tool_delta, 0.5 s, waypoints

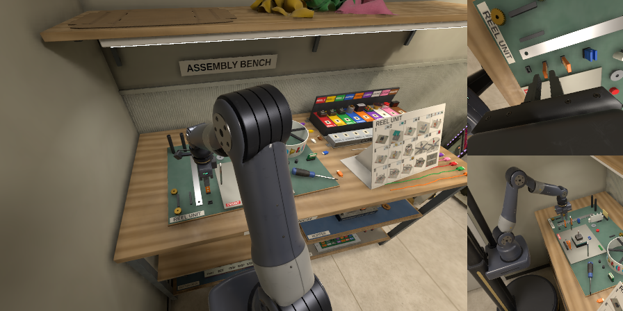R -106 592 467, 0 100 0, -25 0 97, 19. Base. Camera 688, 0 70 72, 100 0 0

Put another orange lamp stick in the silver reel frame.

R500500531500500499500 B500500500
